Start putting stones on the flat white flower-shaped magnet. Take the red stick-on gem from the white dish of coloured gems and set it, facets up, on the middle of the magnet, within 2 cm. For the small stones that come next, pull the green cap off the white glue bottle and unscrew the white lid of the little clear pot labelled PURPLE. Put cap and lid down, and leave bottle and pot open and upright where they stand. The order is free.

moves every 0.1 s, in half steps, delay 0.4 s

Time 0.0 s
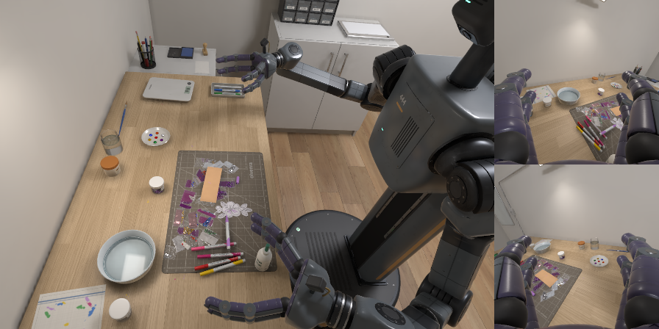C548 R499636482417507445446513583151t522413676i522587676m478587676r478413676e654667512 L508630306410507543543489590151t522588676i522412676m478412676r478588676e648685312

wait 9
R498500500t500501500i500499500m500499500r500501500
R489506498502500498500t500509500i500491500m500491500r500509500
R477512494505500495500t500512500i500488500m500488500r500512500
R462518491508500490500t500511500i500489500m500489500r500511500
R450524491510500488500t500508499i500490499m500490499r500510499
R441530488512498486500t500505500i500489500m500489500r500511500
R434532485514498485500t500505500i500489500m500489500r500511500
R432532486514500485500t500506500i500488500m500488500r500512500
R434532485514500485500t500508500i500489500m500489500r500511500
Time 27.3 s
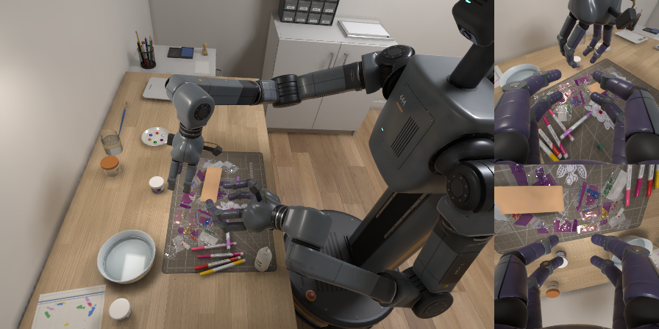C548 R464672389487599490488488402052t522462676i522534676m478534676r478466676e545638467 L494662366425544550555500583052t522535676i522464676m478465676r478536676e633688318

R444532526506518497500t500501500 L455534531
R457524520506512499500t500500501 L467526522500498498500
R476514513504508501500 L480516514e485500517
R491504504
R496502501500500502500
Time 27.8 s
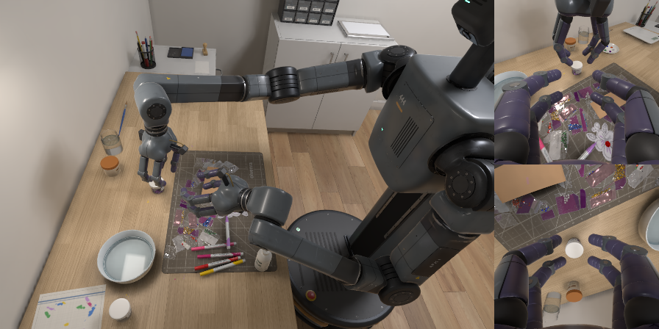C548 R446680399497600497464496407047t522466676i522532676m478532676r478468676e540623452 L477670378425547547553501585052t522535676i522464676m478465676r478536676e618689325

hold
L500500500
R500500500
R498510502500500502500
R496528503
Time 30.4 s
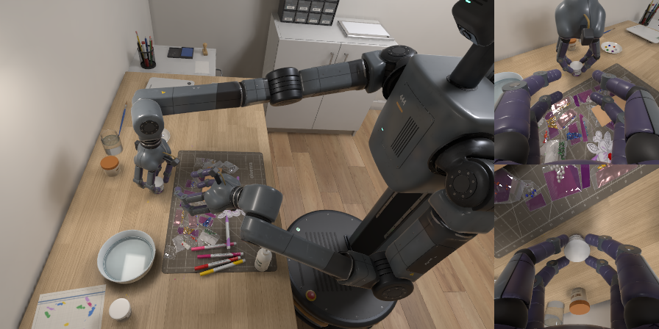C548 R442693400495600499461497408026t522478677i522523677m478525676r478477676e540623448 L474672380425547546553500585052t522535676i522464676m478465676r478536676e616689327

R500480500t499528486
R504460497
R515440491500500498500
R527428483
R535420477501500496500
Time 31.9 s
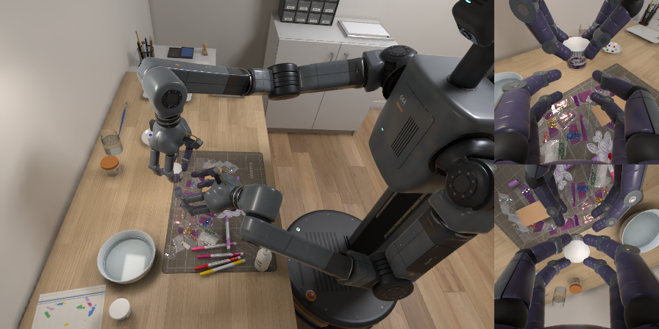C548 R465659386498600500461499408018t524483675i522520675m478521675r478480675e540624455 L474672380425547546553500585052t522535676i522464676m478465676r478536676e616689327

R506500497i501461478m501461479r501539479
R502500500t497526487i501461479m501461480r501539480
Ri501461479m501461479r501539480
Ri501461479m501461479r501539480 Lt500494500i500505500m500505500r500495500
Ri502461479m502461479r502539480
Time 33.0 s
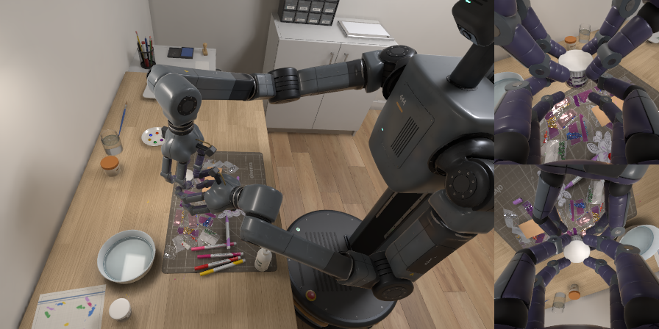C548 R471659382499600500461500408018t523483675i522520675m478521675r478480675e541627455 L474672380425547546553500585041t522529676i522469676m478470676r478531676e616689327

Ri502461479m502460479r502539480 Lm500505500r500495500
Ri502461479m502460479r502539480 Lm500505500r500495500
Ri502461479m502460479r502539480 Lm500505500r500495500
Ri502461479m502460479r502539480 Lm500505500r500495500
Ri502461479m502460479r502539480 Lm500505500r500495500
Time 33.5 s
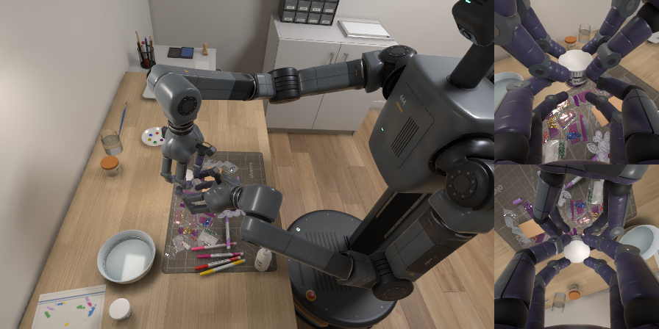C548 R471659382499600500461500408018t523483675i522520675m478521675r478480675e541627455 L474673380425547546553500585040t522528676i522469676m478477676r478524676e616689327

Ri502461479m502460479r502539480 Lm500505500r500495500
Ri502461479m502460479r502539480 Lm500505500r500495500
Ri502461479m502460479r502539480 Lm500505500r500495500
Ri502461479m502460479r502539480 Lm500505500r500495500
Ri502461479m502460479r502539480 Lm500505500r500495500
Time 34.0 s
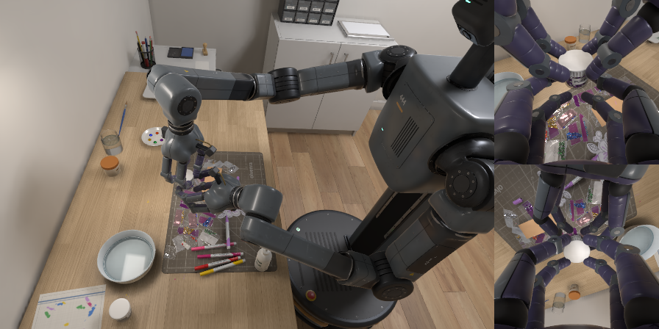C548 R471659382499600500461500408018t523483675i522520675m478521675r478480675e541627455 L474673380425547546553500585040t522528676i522469676m478484676r478517676e616689327

Ri502461479m502460479r502539480 Lm500505500r500495500
Ri502461479m502460479r502539480 Li500503499m500501499r500498499
Ri502461479m502460479r502539480 Lt500487496i500520494m500517491r500483491
Ri503461479m503460479r503539480 Lt500475491i500535486m500531481r500469481
Ri503461479m503460479r503539480 Lt500469486i500543479m500538474r500462474
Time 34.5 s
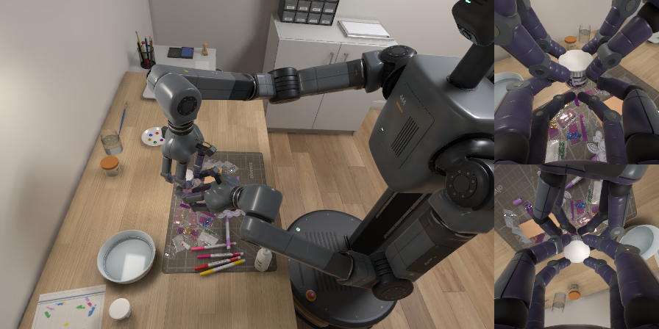C548 R471659382499600500461500408018t523483675i522520675m478521675r478480675e541627455 L474673380425547546553500585040t522528676i522469676m478491676r478510676e616689327

Ri503461479m503460479r503539480 Li500542480m500537475r500463475
Ri503461479m503460479r503539480 Li500543480r500462476
Ri503461479m503460479r503539480 Lt500471487m500537476
Ri503461479m503460479r503539480 Lr500463476
R500500500500498500500i503461479m503460479r503539480
R500500500500490500500t497526487i503461479m503460479r503539480
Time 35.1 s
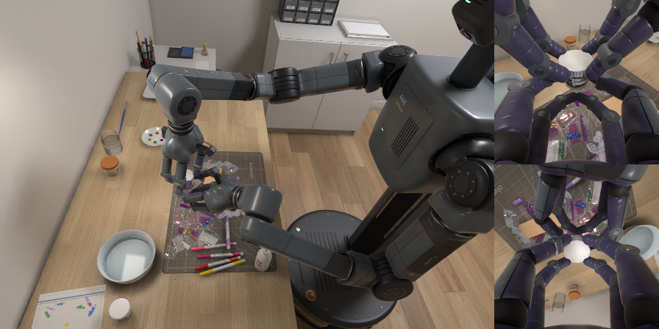C548 R471659382499600500461500408018t523483675i522520675m478521675r478480675e541627455 L474673380425547546553500585034t522525675i522472675m478494674r478506674e616689327

R500500500500482500500i503461479m503460479r503539480
R500500500500478500500i503461479m503460479r503539480e497490509
R500500500500476500500i503461479m503460479r503539480e496484513
R500500502500476500500i503461479m503461479r503539480e496484513
R500500502500476500500i503461479m503461479r503539480
R500500500500474500500i503461479m503461479r503539480 Lt499469486i500540482
R500500500500474500500i503461479m503462479r503539479
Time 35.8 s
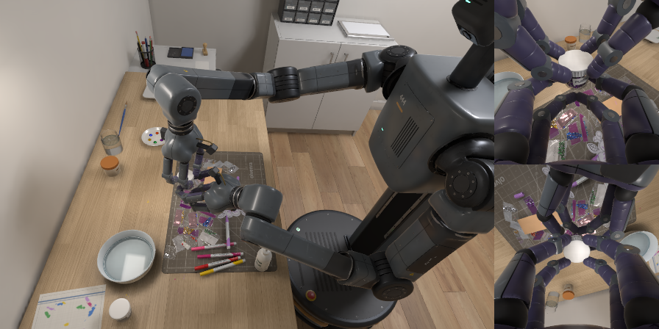C548 R471659382500600500473500404018t524483675i522520675m478521675r478480675e540624456 L474673380425547546552500585034t523526675i522473675m478494674r478506674e616689327

R500500500500472500500i503461479m503462479r503539479
R500500500500468500500i503461479m503462479r503539479
R500500500500462500500i504462479m504462479r504539479 Li500538484
R500500500500456500500i504462479m504462479r504539479
R500500500500444500500i504462479m504462479r504539479
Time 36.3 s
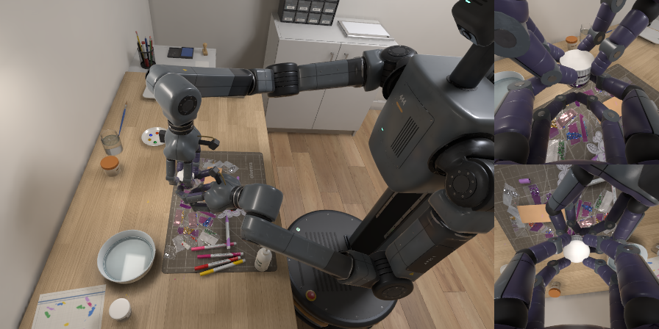C548 R471659382499600500494500400017t524483675i522520675m478520674r478480675e540623457 L474673380424547545551500586034t523527676i522474674m478494674r478506674e617689327

R500500500500430500500i504462480m504462480r504539480
R500500500500414500500i504462480m504462480r504539480
R500500500500402500500i504462480m504462480r504539480 Li501541482
R502498500500396500500i504462480m504462480r504539480e495464517
R502498500500394500500i504462480m504462480r504539480e492436524
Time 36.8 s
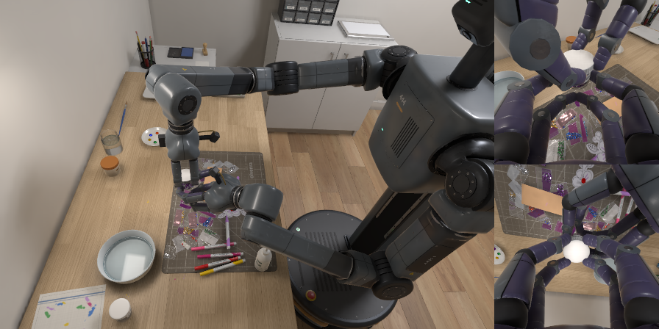C548 R471659382500600500535500406017t524483675i522519674m478520674r478480674e539621458 L474673380425547546552500586034t522526676i522473674m478494674r478506674e616689327

R500498500500396500500i504462480m504462480r504539480e493430519
R500500502500398500500i504462480m504462480r504539480e496450511
R500500502500400500500t496526487i504462480m504462480r504539480
R498498502500400500500i504462480m504462480r504539480
R498500500500400500500i505462480m505462480r505539480
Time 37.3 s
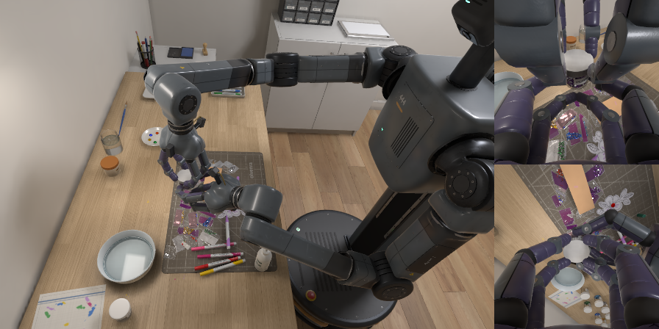C548 R471659382500600499596500473018t524483675i522519674m478520674r478480675e538609462 L474672380425547546553500585034t522526675i522472675m478494674r478506674e616689327

R500500500500398500500i505462480m505462479r505539479
R500500500500398500500i505462480m505462479r505539479
R500498500500400502500i505462480m505462479r505539479
R500498500500402502500i505462480m505462479r505539479
R500498500500406502500i505462480m505462479r505539479
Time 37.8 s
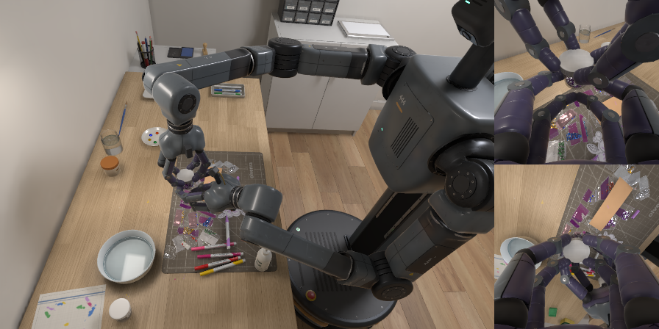C548 R471659382501600499577500563018t524483675i522519674m478520674r478480675e538606463 L474673380425547546553500585034t522525675i522472675m478494674r478506674e616689327

R500500500500420500500i505462480m505462479r505539479
R500500500500438500500i505462480m505462479r505539479
R500500500500462502500i505463480m505462479r505539479
Rt496523489i505467484m505467483r505534483
Rt496518492i506474489m506473488r506528488
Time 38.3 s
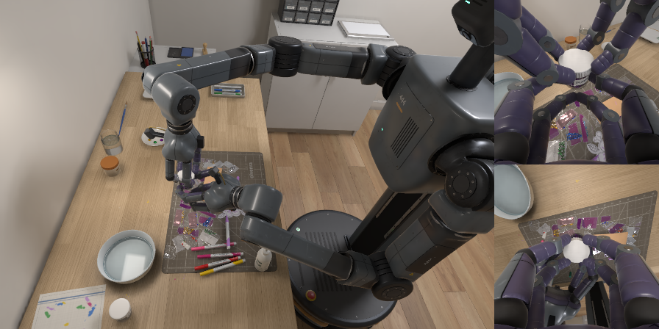C548 R471659382501600500497500600018t524483675i522519674m478520674r478480675e538605462 L474672380425547546553501585034t522525675i522472675m478494674r478506674e616689327

Rt496521491i506471487m506470486r506531486
Rt496525488i506466483m506465482r506536482 Lt500473488i500538484m500534479r500466479
Rt496527486i506463480m505462479r505539479 Lt500487496i500518495m500516492r500483492
Ri506463480m506462479r506539479 Lt500501500i500500501m500500501r500500501
Rt496527486i506463481m506462480r506539480 Lt500502500i500499500m500499500r500502500
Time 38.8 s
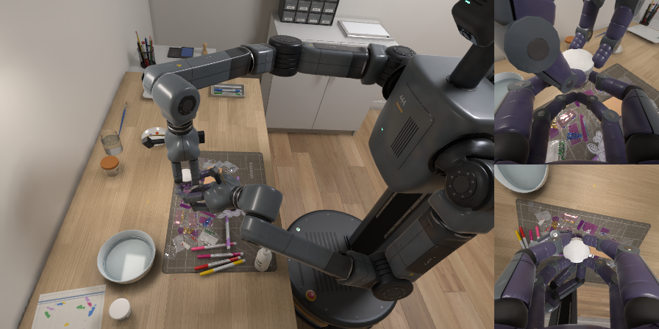C548 R471659382501600501474499597018t524482675i522519674m478520674r478479675e538604462 L474673380425547546553501585034t522525675i522472675m478494674r478506674e616689327

Ri506463481m506462480r506539480 Lt500503500i500498500m500498500r500503500
Rt496524488i506467484m506466483r506535483 Lt500503500i500497499m500497499r500503499
Rt496519492i506474489m506473488r506528488 Lt500509500i500491500m500485500r500515500
Ri506474489m506473488r506528488 Lt500514500i500483500m500472501r500527501
Ri506474489m506473487r506528487 Lt500510500i500488500m500474501r500525501
Rt497519491i507474489m506472487r506528487 Lt501503500i500496500
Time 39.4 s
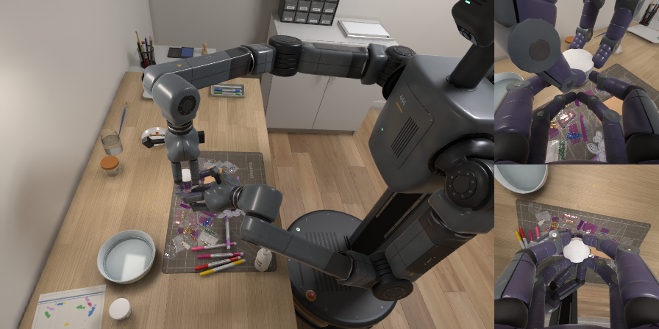C548 R471659382500600501474499597018t524482675i522519674m478520674r478480675e538604462 L474672380425547546553500585040t522529676i522469676m478491675r478510675e616689327

Ri507474489m507472487r507528487 Lt501498500i500503500r500507500
R487500508i507474489m507472487r507528487 Li500506500m500497500r500503500
R469500520i507474489m507472487r507528487
R449504534i507474489m507472487r507528487
R431512545500504500500i507474489m507472487r507528487
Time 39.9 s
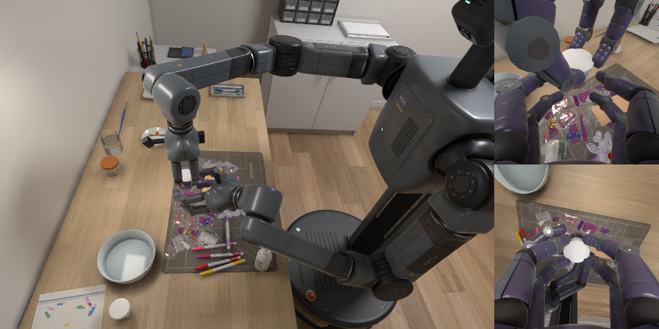C548 R471659382500600501474499597018t523482675i522519674m478521675r478479675e538604463 L474673380425547546553500585065t522541676i522456676m478463676r478536676e616689327

R428532550500510500500t497520490i507473488m507471486r507529486
R436556548498516500500t497523489i507469486m507467484r507533484
R445572545500520502500t497526487i506465483m506463481r506537481 L513496492
R451580541500522502500t497527486i506463481m506461479r506539479 L531488480
R463578531500518502500i506463481m506461479r506539479 L549472469e535500481
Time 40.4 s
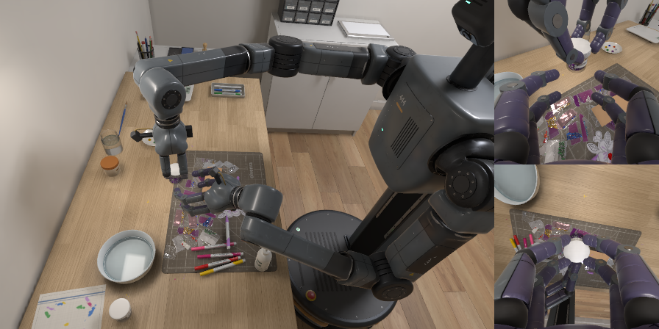C548 R458661390501600501477500597018t523482675i522519674m478521675r478479675e538604458 L474672380425547546553500585059t522539676i522461676m478462676r478538676e616689327

R477576520501512504500i506463481m506461479r506539479 L558454463e535498479
R487568508501506504500i507463481m506461479r506539479 L553452468e525498479
R494562503i507463481m506461479r506539479 L538462477e515498483
R498548500i507463481m507461479r507539479 L520478486
R500532500t496527486i507463481m507461479r507539479
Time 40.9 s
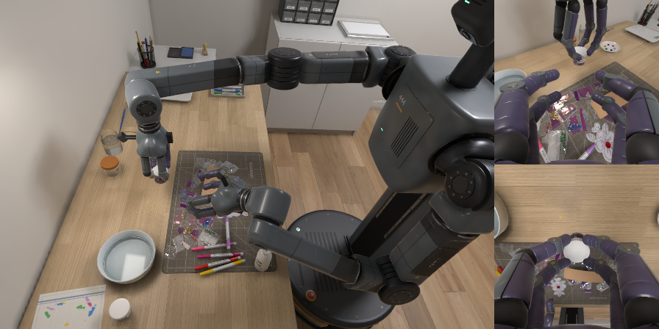C548 R445681401502600500493500600017t523483675i522519674m478521675r478480675e538611449 L482668375425547546553500585059t522539676i522461676m478462676r478538676e623689323

R498520500i507463481m507461479r507539479
R500524500i507463481m507461479r507538480
R500526500i507463481m507461479r507538480
Ri507463481m507462480r507538481
Rt499527486i500462479
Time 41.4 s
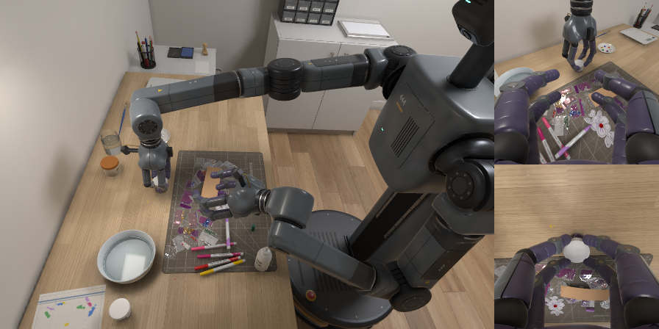C548 R444693401500600500495500600018t523483675i522520674m478520674r478480674e539615446 L489661371425547546553500585059t522539676i522461676m478462676r478538676e625688320

hold
hold
hold
hold
L494502499
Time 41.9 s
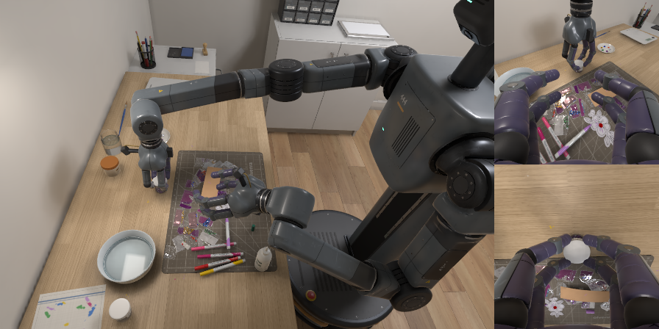C548 R444693402500600500495500600017t525484674i522520674m478520674r478481673e539615445 L489661371425547546553500585059t522539676i522461676m478462676r478538676e625688320

hold
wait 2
R502522498500486500500
R502522498500466500500
R500522500502442498500
R500522502502422498500
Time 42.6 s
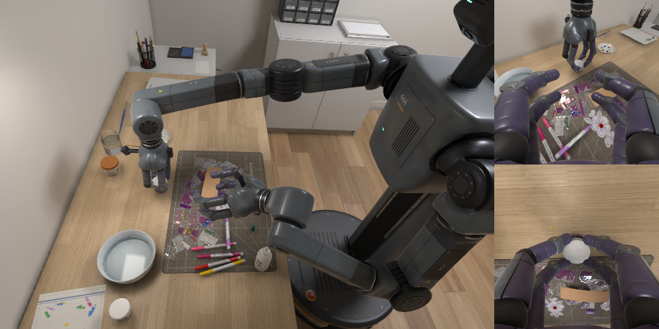C548 R444693402500600500495500600016t525484674i522520674m478520674r478481673e539615445 L489661371425547546553500585059t522539676i522461676m478462676r478538676e625688320

R500522502502408500500
R500522502500400500500
R500522502500398500500
R500522502502398500500
R500522502502400500500
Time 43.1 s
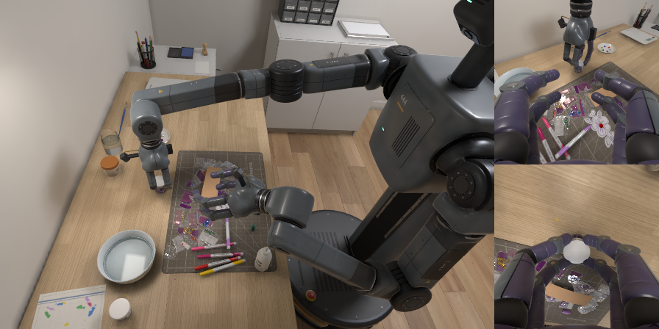C548 R444693401500600500448500586016t525484674i522520674m478519674r478481673e539615445 L489661370425547546553500585059t522539676i522461676m478462676r478538676e625688320

R500524502502406498500
R500524502500432498500
R500522502500460500500
R500522502500476500500
R502520502500480500500
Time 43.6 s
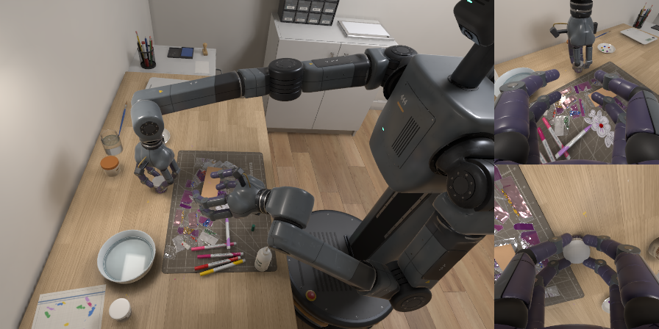C548 R444693401499600500400499509016t525484674i522520674m478519674r478481673e539615446 L489661370425547546553500585059t522539676i522461676m478462676r478538676e625688320

R504518501500486500500e497496515
R502510502
R501502504502498498500
R500496502
R500486502
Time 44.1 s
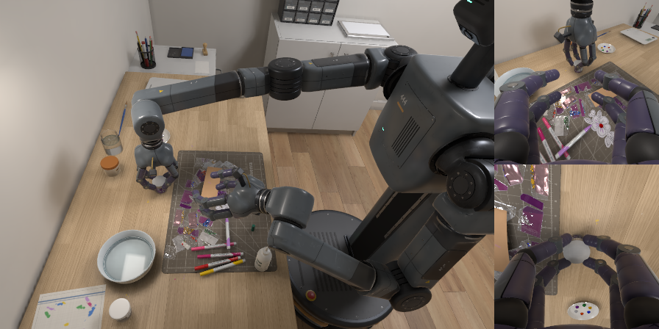C548 R444693401499600500403499476016t525484674i522520674m478520674r478481673e539614448 L489661371425547546553500585059t522539676i522461676m478462676r478538676e625688320

R500474500
R498466500
R500468498
R500478500
hold
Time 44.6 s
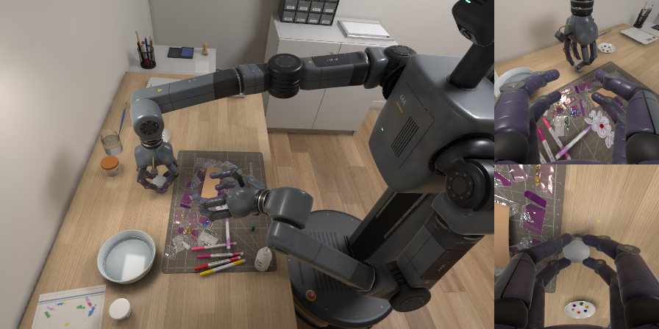C548 R444691401500600501403500475016t525484674i522520674m478519674r478480674e539612449 L488661370425547546553500585059t522539676i522461676m478462676r478538676e625688320

hold
hold
R498494521
R494490544500502500500
R489498565500514500500
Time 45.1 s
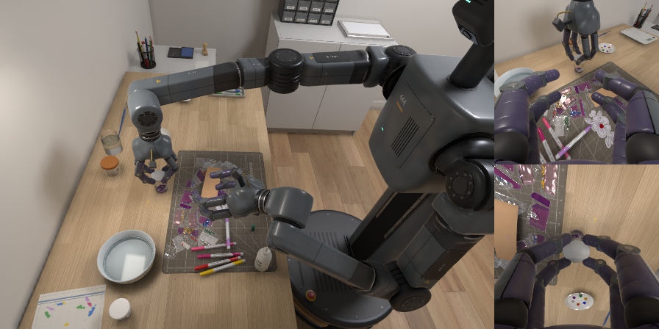C548 R444685402499600501403500475016t525484674i522520674m478519674r478480674e538610450 L489661371425547546553500585059t522539676i522461676m478462676r478538676e625688320

R491510573498528498500
R491516573498534498500
R489522565500536500500
R493536550502530500500i500462480m500463481r500539479 L500500500
R497552537502522500500
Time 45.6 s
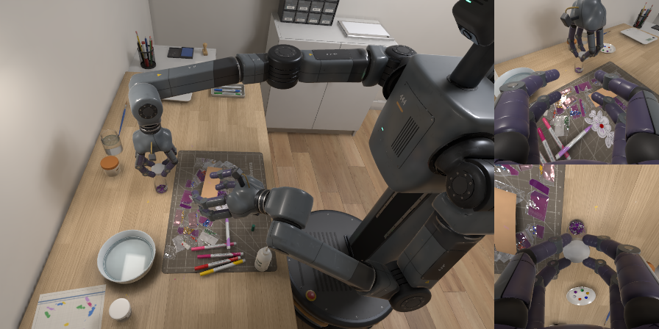C548 R443685412499600501402500482016t525484674i522520674m478519674r478480674e538610459 L489661371425547546553500585059t522539676i522461676m478462676r478538676e625688320

R497556519
R499550506
R502538500
R500522500
R500510500
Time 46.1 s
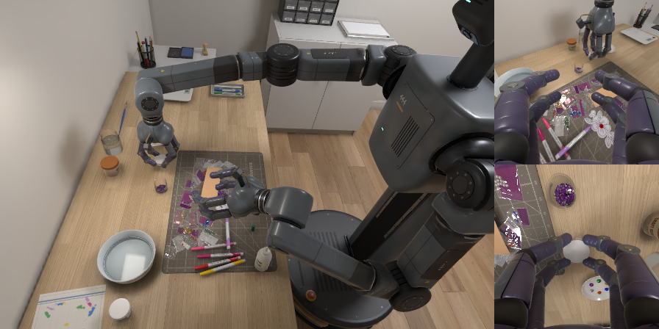C548 R441695426500600501400500509016t525484674i522520674m478520674r478480674e538615463 L489661371425547546553500585059t522539676i522461676m478462676r478538676e625688320

hold
hold
Rt498519491i500471487m500471487r500531486
Rt499507498i500489497m500489497r500511497
Rt500499500i500501500m500501500r500499500
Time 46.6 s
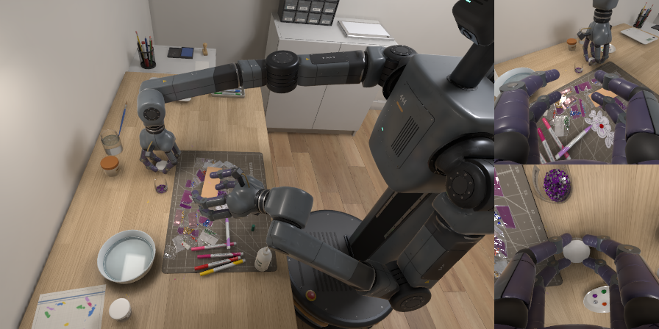C548 R441701426500600501400500509016t525484674i522520674m478520674r478480674e539617461 L489661371425547546553500585059t522539676i522461676m478462676r478538676e625688320

Rt500498500i500502500m500502500r500498500
R502504498500500500500t500497499i500502499m500502499r500498499
Rt499496500i500503500m500503500r500497500
Rt498485501i500512501m500512501r500488501
Rt497482502i500514501m500515501r500486501
Rt498482501i500515501m500515501r500485501
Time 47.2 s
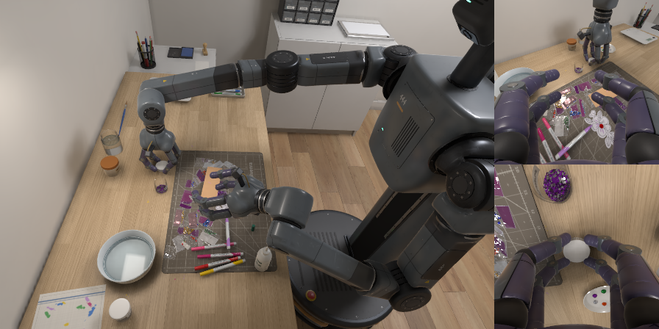C548 R440701426500600501400500509021t526482674i522522675m478522675r478477675e539617461 L489661371425547546553500585059t522539676i522461676m478462676r478538676e625688320

R500504500t497488501i500511501m500512501r500489501
R500500500t498494501i500505501m500505501r500495501
R500484500t499510499i500487498m500487498r500513498
R500462502500502500500t501524495i500469492m500468492r500531492
R504438501498504502500t501533489i500456483m500456483r500544483
